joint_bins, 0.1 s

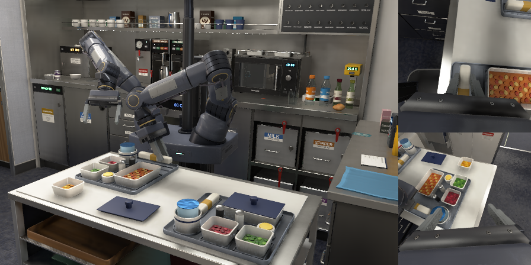R joints 69 24 95 129 104 -39 48, 436 -151 167, 61 23 -76, 35 -94 0, 110. L joints -1 54 43 102 112 -93 160, 422 104 58, 5 49 -87, 100 -10 0, 25. Torso joints 522. Base. Camera 1530 688 491, -90 -36 -26, -38 93 2

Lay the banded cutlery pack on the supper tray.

128 128 128 128 128 128 128 254 128 130 126 129 126 130 130 50 128 128 128 128
